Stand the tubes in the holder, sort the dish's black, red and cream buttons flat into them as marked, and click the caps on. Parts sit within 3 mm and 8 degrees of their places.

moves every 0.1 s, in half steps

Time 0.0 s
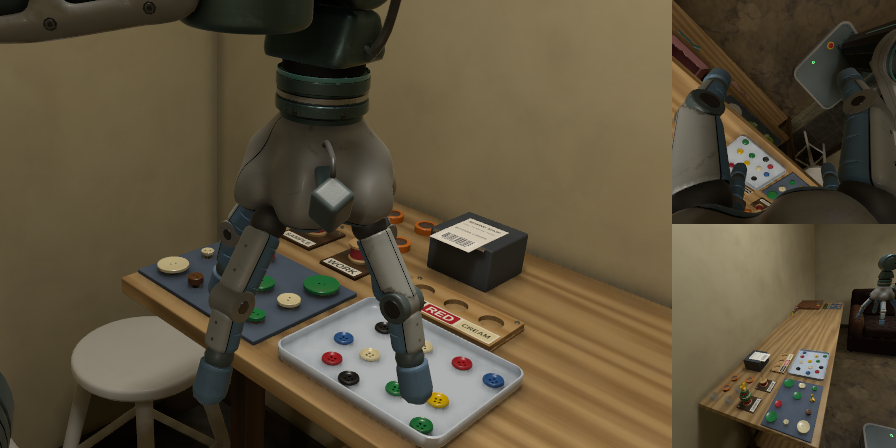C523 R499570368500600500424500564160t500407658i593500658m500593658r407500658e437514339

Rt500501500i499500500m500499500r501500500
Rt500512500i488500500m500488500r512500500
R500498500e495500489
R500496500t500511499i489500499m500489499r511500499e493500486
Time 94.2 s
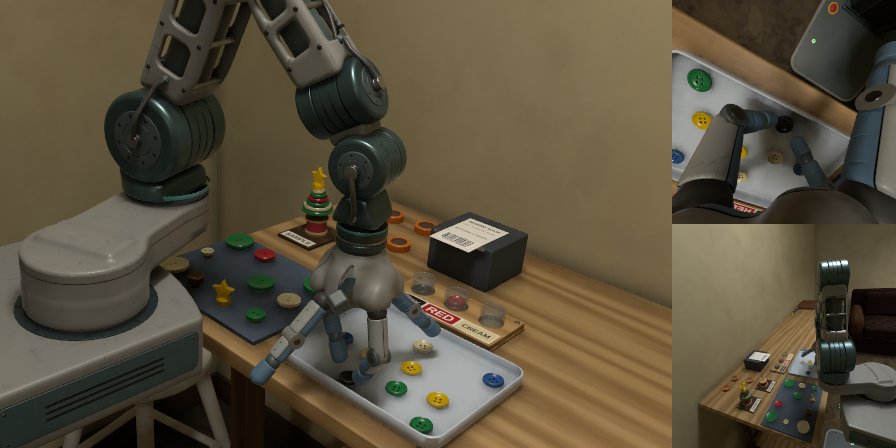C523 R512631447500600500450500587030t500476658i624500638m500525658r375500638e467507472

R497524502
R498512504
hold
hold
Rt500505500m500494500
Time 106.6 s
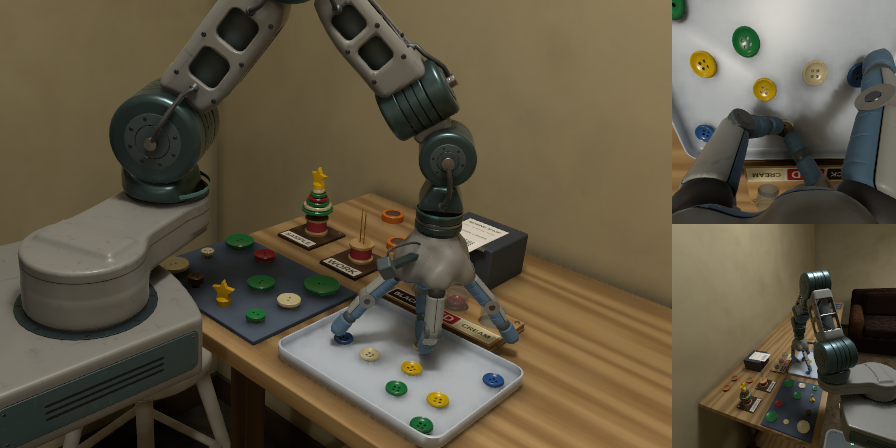C523 R538632467500600499500501600008t500486656i616500645m500514655r384500645e483514478

Ri497500502m500487493r503500502
Rt500509495i497500502m500486492r503500502
Rt500510495m500484491
Ri497500502m500483490r503500502
Rt500511494i497500502m500482490r503500502
Rt500512494i496500503m500481489r504500503
Rt500513493i496500502m500480488r504500502
R497502502i496500502m500479487r504500502
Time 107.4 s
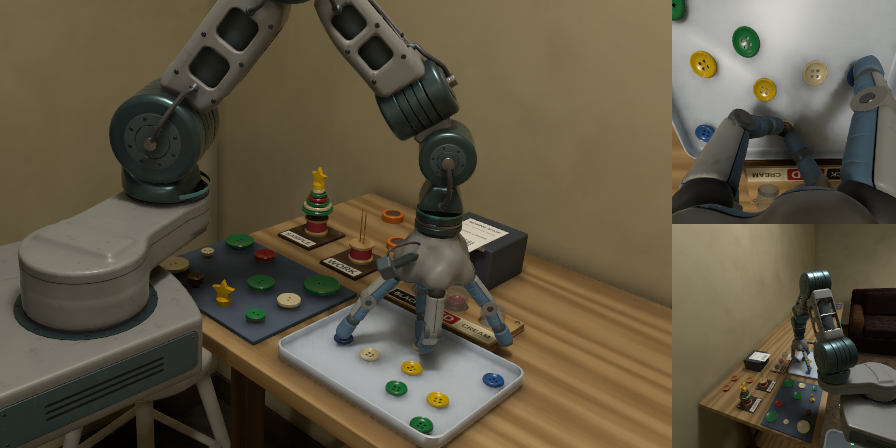C523 R538632467500600499500501600008t500486656i608500650m500514656r392500650e483514478

R497500502t500514492i497500502m500478486r503500502
R497494502t500515491i497500502m500477485r503500502
R499486503t500516491i497500502m500476484r503500502
R499466503
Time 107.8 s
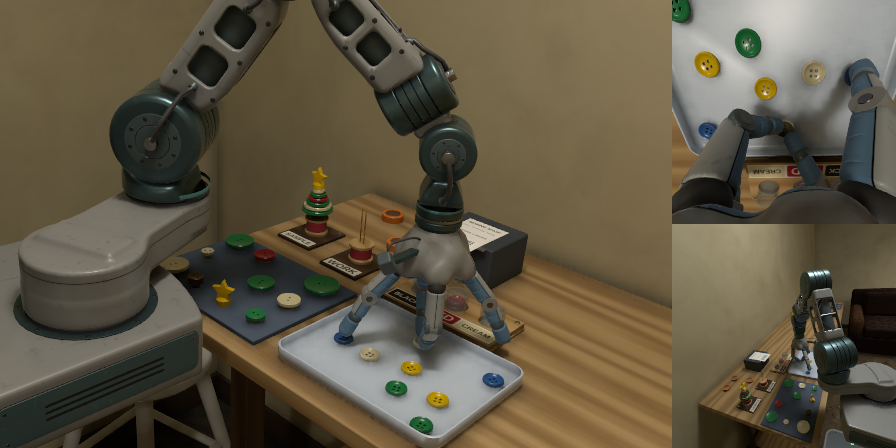C523 R538630467500600499500501600008t500486656i605500652m500514656r395500652e482514478

R501446504t500517490i497500502m500474483r503500502
R513424513500496500500t500518489i497500502m500473481r503500502
R530418523501494502500
R553434540501492502500t500519488i497500501m500471479r503500501
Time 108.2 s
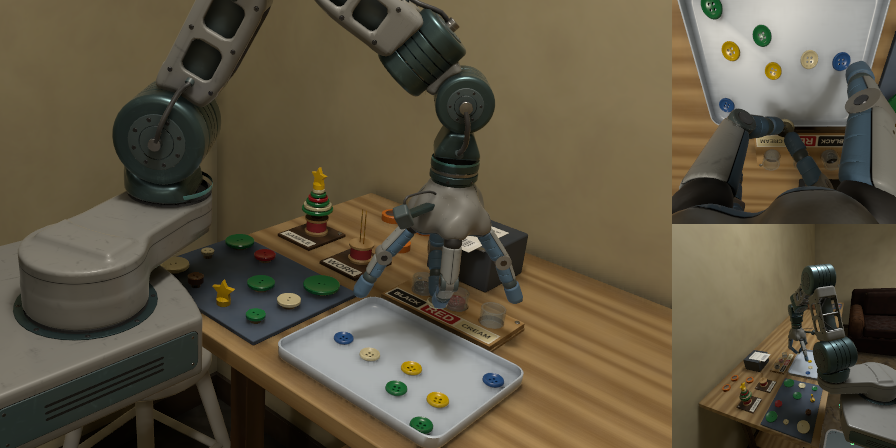C523 R542614470500600500497500600008t500486656i602500654m500514656r398500654e476510480

R572456551500492500500
R581480557500492500500t500520487i497500501m500469478r502500501
R580496555500492500500r502500501
R567504547500494500500
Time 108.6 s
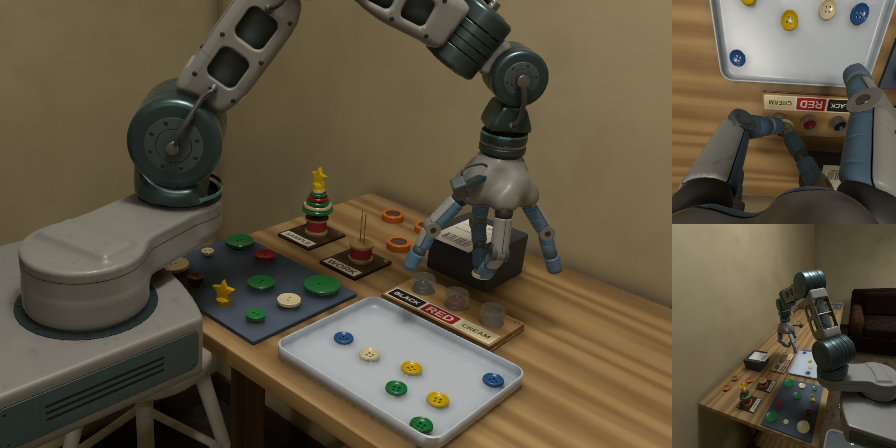C523 R559610481500600499491501600008t500486655i599500655m500514656r401500655e486513482

R551504538502494499500
R527502523i498500501r502500501
hold
hold
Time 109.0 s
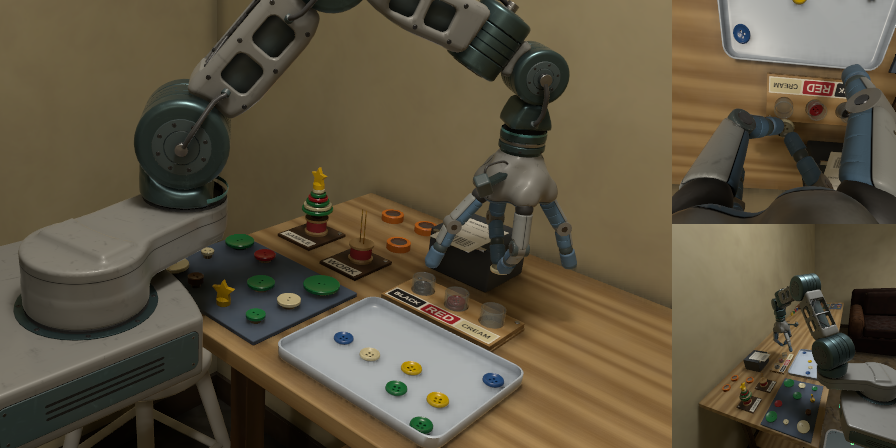C523 R564610485500600500489500599008t500487655i598500655m500514656r402500656e492517484

hold
hold
R498526501
R497548499
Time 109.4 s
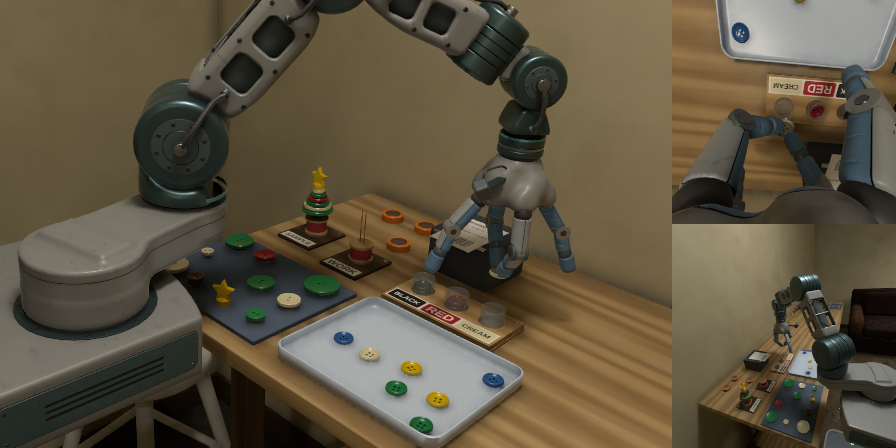C523 R564613484500600500489500599008t500487655i597500656m500514656r403500656e493517483

R497562499
R497558502e552540480
R497546502
R497532502
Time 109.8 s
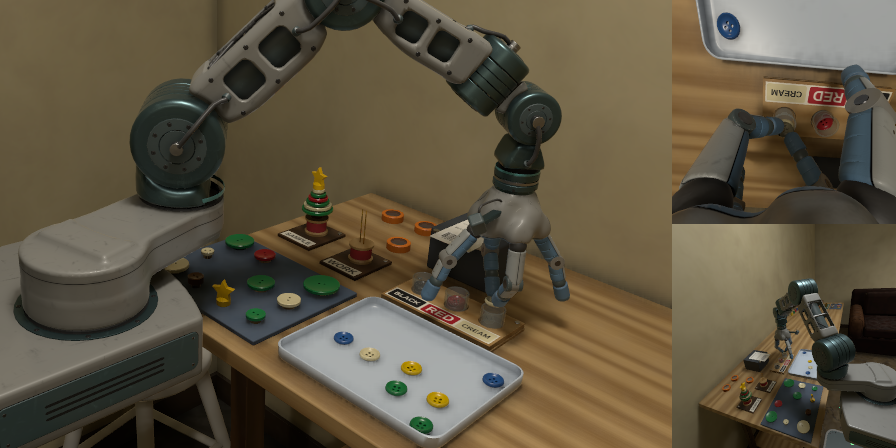C523 R564623484500600500489500599008t500487655i597500656m500514656r403500656e496521484

R498518501
hold
hold
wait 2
Rt500517489i502500499m500472480r498500499
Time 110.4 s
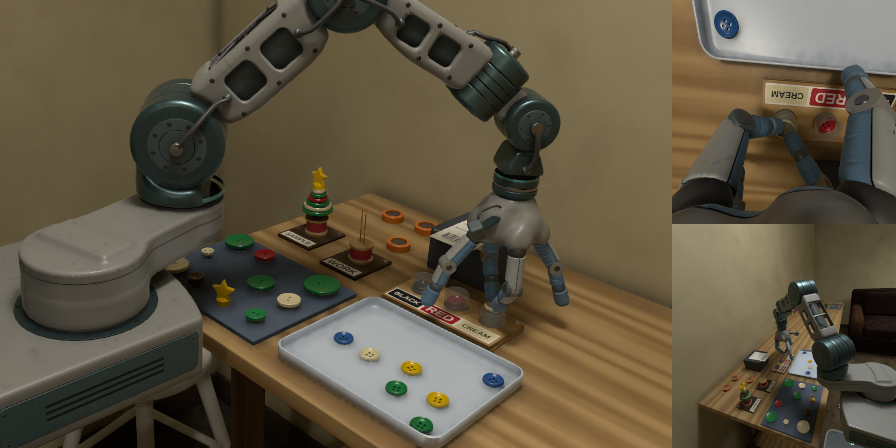C523 R564625484500600500489500599008t500487655i597500656m500514656r403500656e497522484

Rt500506496i512500494m500486491r487500493
Rt500494501i517500490m500504500r485500491
Rt500489503i520500487m500511502r481500488
Rt500489503i516500489m500514503r484500488
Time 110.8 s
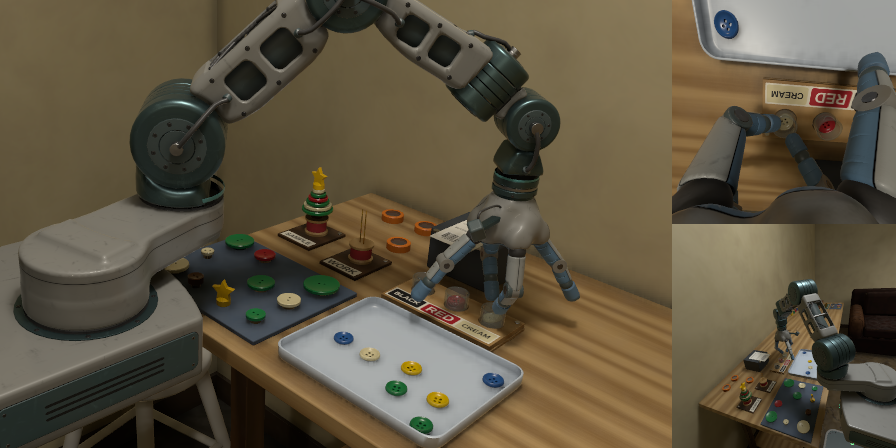C523 R564625484500600500489500599021t500479657i615500645m500519656r385500646e497522484

Rt500493501i511500491m500509502r488500490
Rt500498500
Ri503500497
R490494499500504500500
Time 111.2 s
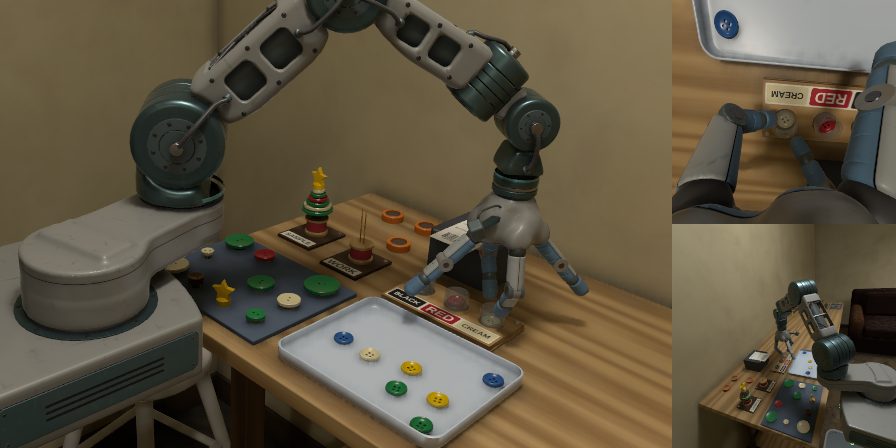C523 R564625484500600500489500599031t500475657i623500639m500525657r377500639e497522484

R476478492500512500500
R457472483500522500500
R442480474500532500500
R432494470498536501500
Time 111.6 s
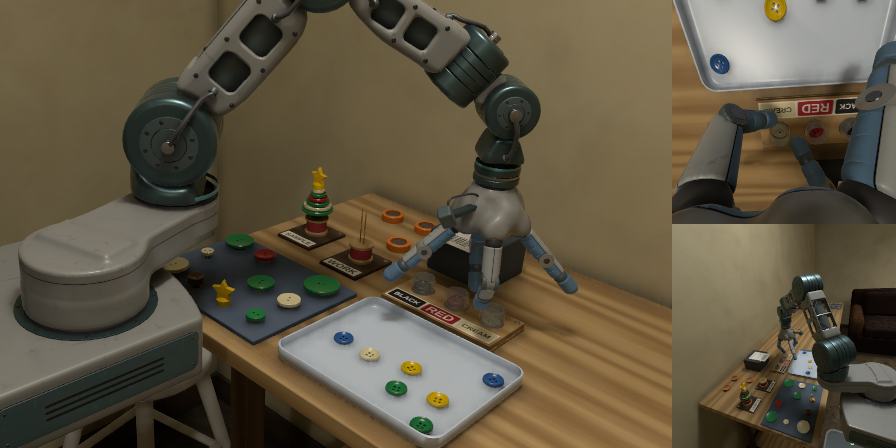C523 R555620479501600500508500600031t500475657i624500638m500525657r376500639e489517483

R429502468498538501500
R429504468500540500500
R430504467500540500500
R430506467499538503500
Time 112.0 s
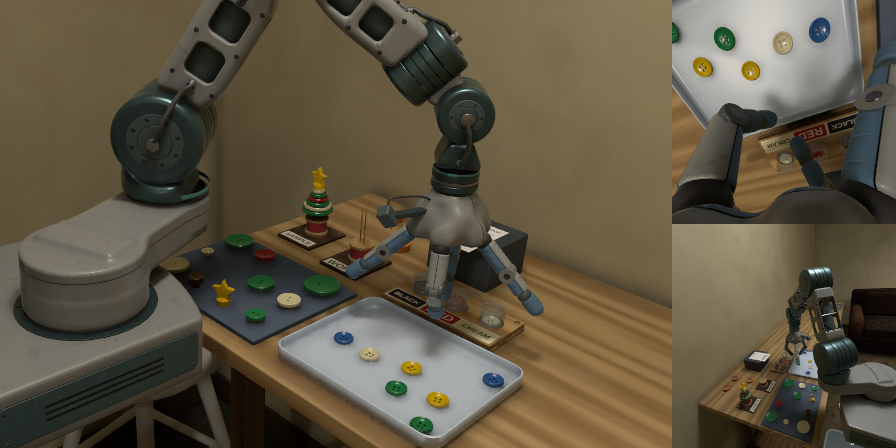C523 R541620472501600500536499593031t500475657i624500638m500525657r376500639e478511481

R430506470499538503500
R430506470498538501500
R429504468498538501500
R432506470498536501500
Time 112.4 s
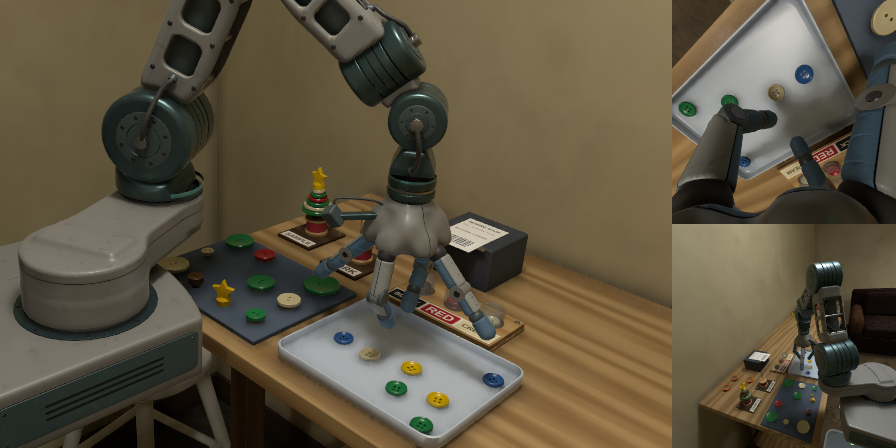C523 R526621465501600500560500580031t500475657i624500638m500525657r376500639e468508479

R439506473500532500500
R456504481500524500500
R478502493
hold
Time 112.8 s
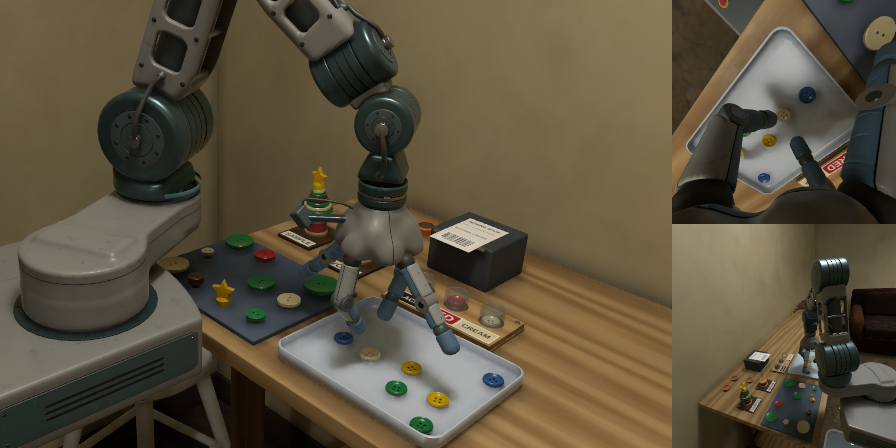C523 R519621461501600500571499571031t500475657i624500638m500525657r376500639e462506478

R499502506499500503500
hold
R499502503
hold
hold
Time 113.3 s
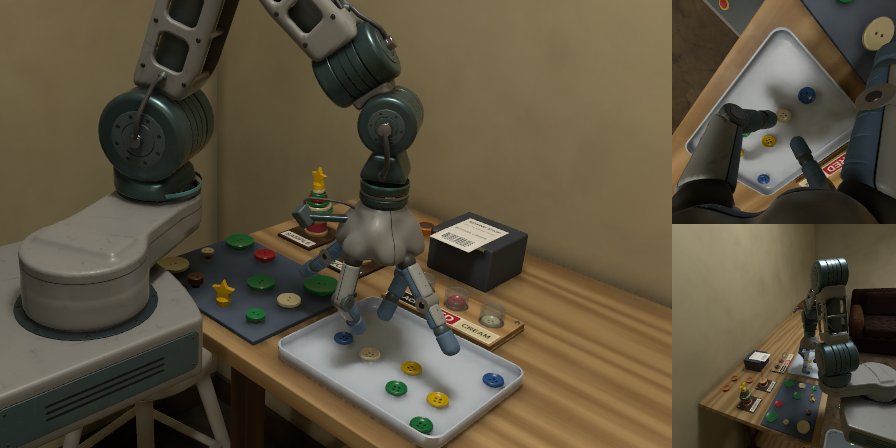C523 R519622461500600500571500571031t500475657i624500638m500525657r376500639e463506478

hold
R499502503
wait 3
R499520503
R499538503
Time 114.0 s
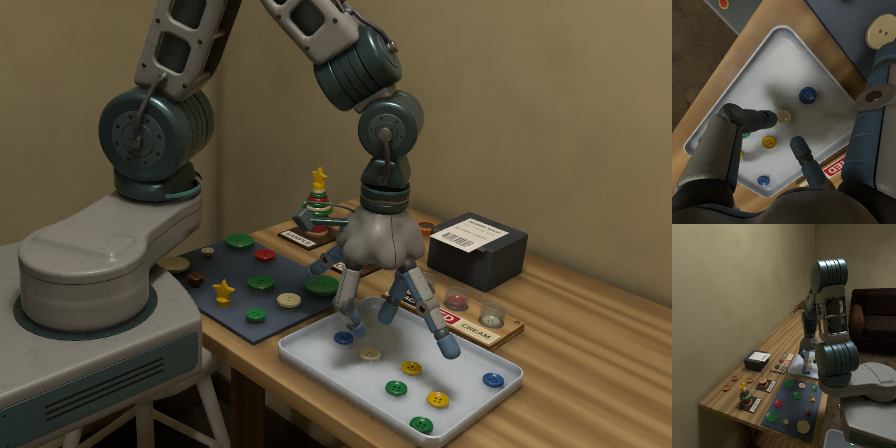C523 R519624461500600500571500571031t500475657i624500638m500525657r376500639e464506478

R499546503
R498544504
R498534504
R498524504
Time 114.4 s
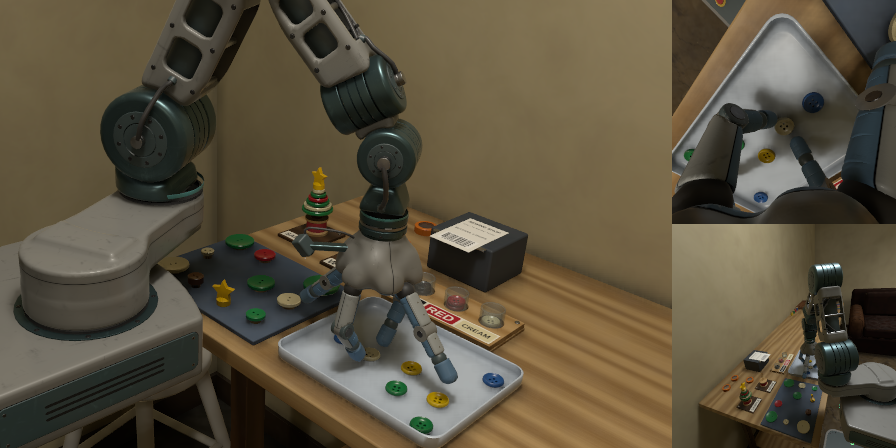C523 R519632461500600500571500571031t500475657i624500638m500525657r376500639e471509477

R498514504
Re530516480
hold
hold
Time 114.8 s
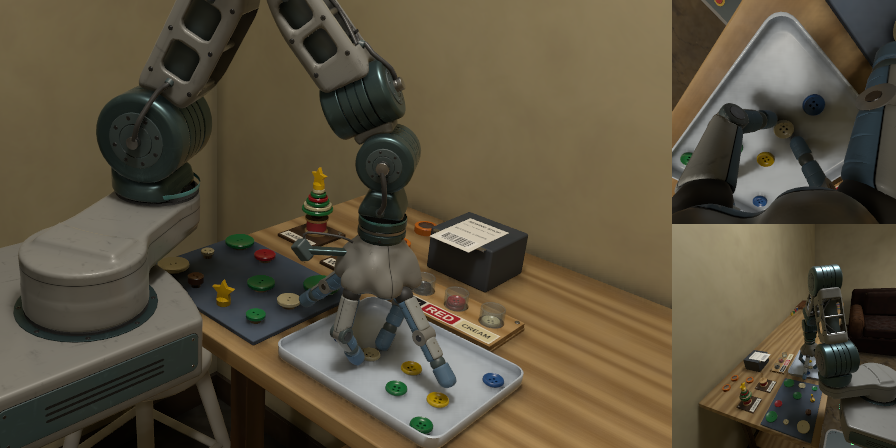C523 R519633461500600500571500571031t500475657i624500638m500525657r376500639e471510476

hold
Rt500505500m500495500
hold
Rt500505500m500495500
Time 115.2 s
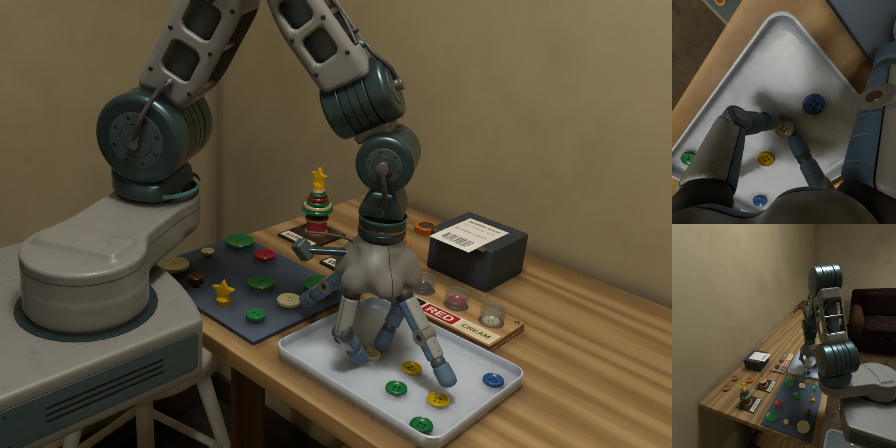C523 R519633461500600500571500571023t500479658i624500638m500521657r376500639e471510477

Rt500505500m500495500
Rt500505500m500495500
Rt500505497m500492496
Ri499500501r501500501
